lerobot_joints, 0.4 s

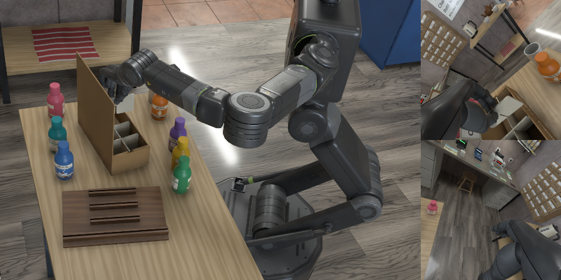R joints 118 19 -79 86 -102 96 -115, 518 -31 382, 0 0 -100, 100 0 0, 96, tips 15 -12 123, 21 106 124, 4 106 125, -13 107 122, -28 104 102. L joints 108 65 -110 100 107 -42 -33, 520 273 143, 19 2 -98, -53 84 -8, 0, tips 15 -38 124, 24 -52 125, 6 -52 125, -10 -43 56, -22 -42 50. Torso joints 274. Base. Camera 238 1414 1117, 1 -73 -68, -98 -14 14
{"right_j1.pos": 118.0, "right_j2.pos": 19.1, "right_j3.pos": -79.0, "right_j4.pos": 85.7, "right_j5.pos": -102.1, "right_j6.pos": 96.1, "right_j7.pos": -115.2, "right_grip.pos": 100, "right_thumb_x.pos": 14.9, "right_thumb_y.pos": -12.0, "right_thumb_z.pos": 123.1, "right_index_x.pos": 21.1, "right_index_y.pos": 105.6, "right_index_z.pos": 124.2, "right_middle_x.pos": 3.9, "right_middle_y.pos": 106.3, "right_middle_z.pos": 125.3, "right_ring_x.pos": -12.5, "right_ring_y.pos": 106.7, "right_ring_z.pos": 121.6, "right_little_x.pos": -28.2, "right_little_y.pos": 104.4, "right_little_z.pos": 102.2, "left_j1.pos": 108.1, "left_j2.pos": 65.3, "left_j3.pos": -109.6, "left_j4.pos": 100.4, "left_j5.pos": 107.4, "left_j6.pos": -41.6, "left_j7.pos": -33.0, "left_grip.pos": 0, "left_thumb_x.pos": 14.8, "left_thumb_y.pos": -38.2, "left_thumb_z.pos": 123.6, "left_index_x.pos": 23.6, "left_index_y.pos": -52.0, "left_index_z.pos": 124.9, "left_middle_x.pos": 5.7, "left_middle_y.pos": -51.7, "left_middle_z.pos": 124.9, "left_ring_x.pos": -9.9, "left_ring_y.pos": -42.6, "left_ring_z.pos": 55.8, "left_little_x.pos": -21.8, "left_little_y.pos": -42.1, "left_little_z.pos": 50.4, "t1.pos": 273.9, "forward.pos": 0.0, "left.pos": 0.0, "turn_left.pos": 0.0}

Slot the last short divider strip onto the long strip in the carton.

{"right_j1.pos": 118.0, "right_j2.pos": 19.0, "right_j3.pos": -79.0, "right_j4.pos": 85.8, "right_j5.pos": -102.1, "right_j6.pos": 96.2, "right_j7.pos": -115.0, "right_grip.pos": 100, "right_thumb_x.pos": 14.9, "right_thumb_y.pos": -12.0, "right_thumb_z.pos": 123.1, "right_index_x.pos": 21.1, "right_index_y.pos": 105.6, "right_index_z.pos": 124.3, "right_middle_x.pos": 3.9, "right_middle_y.pos": 106.3, "right_middle_z.pos": 125.3, "right_ring_x.pos": -12.6, "right_ring_y.pos": 106.7, "right_ring_z.pos": 121.6, "right_little_x.pos": -28.2, "right_little_y.pos": 104.3, "right_little_z.pos": 102.2, "left_j1.pos": 109.0, "left_j2.pos": 59.4, "left_j3.pos": -113.3, "left_j4.pos": 98.8, "left_j5.pos": 97.7, "left_j6.pos": -36.0, "left_j7.pos": -16.5, "left_grip.pos": 0, "left_thumb_x.pos": 14.8, "left_thumb_y.pos": -47.2, "left_thumb_z.pos": 120.6, "left_index_x.pos": 22.4, "left_index_y.pos": -47.3, "left_index_z.pos": 123.2, "left_middle_x.pos": 5.4, "left_middle_y.pos": -46.2, "left_middle_z.pos": 122.1, "left_ring_x.pos": -10.0, "left_ring_y.pos": -42.8, "left_ring_z.pos": 55.6, "left_little_x.pos": -21.4, "left_little_y.pos": -42.2, "left_little_z.pos": 50.3, "t1.pos": 274.3, "forward.pos": 0.1, "left.pos": 0.2, "turn_left.pos": 0.0}
